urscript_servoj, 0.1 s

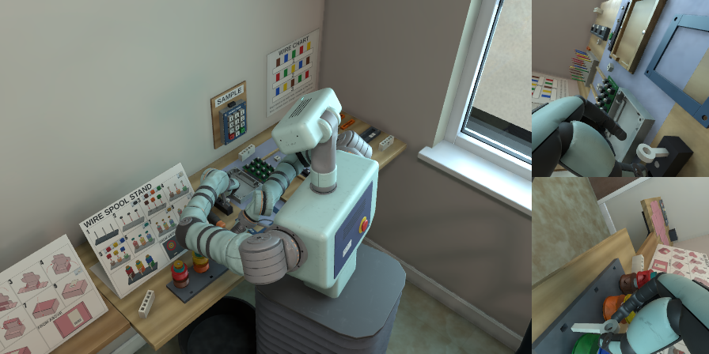R joints 48 35 -75 128 41 -80 39, 322 12 93, 37 -8 -93, 22 98 0, 8, tips 13 25 104, 13 53 105, 5 38 53. L joints 72 6 -75 64 83 -45 -29, 467 -189 86, 36 -8 -93, 22 98 0, 20, tips 13 -16 105, 13 -62 105, 5 -37 62. Torso joints 289. Base. Camera -379 940 1441, 39 -63 -67, -85 -52 0
servoj([0.8328, 0.6094, -1.3118, 2.2368, 0.7117, -1.3964, 0.6865]) # right
rq_move(231) # right
set_thumb([0.013, 0.025, 0.104]) # right
set_index([0.013, 0.053, 0.105]) # right
set_middle([0.005, 0.038, 0.053]) # right
servoj([1.2609, 0.0973, -1.3046, 1.1179, 1.4509, -0.7874, -0.4993]) # left
rq_move(191) # left
set_thumb([0.013, -0.016, 0.105]) # left
set_index([0.013, -0.062, 0.105]) # left
set_middle([0.005, -0.037, 0.062]) # left
set_torso([0.289])
set_base([0.000, 0.000, 0.0000])

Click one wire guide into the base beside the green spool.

servoj([0.8116, 0.6042, -1.3258, 2.2081, 0.6691, -1.3572, 0.6667]) # right
rq_move(255) # right
set_thumb([0.014, 0.036, 0.102]) # right
set_index([0.015, 0.043, 0.102]) # right
set_middle([0.005, 0.037, 0.053]) # right
servoj([1.2603, 0.0986, -1.3040, 1.1185, 1.4515, -0.7867, -0.5000]) # left
rq_move(193) # left
set_base([0.000, 0.000, 0.0001])
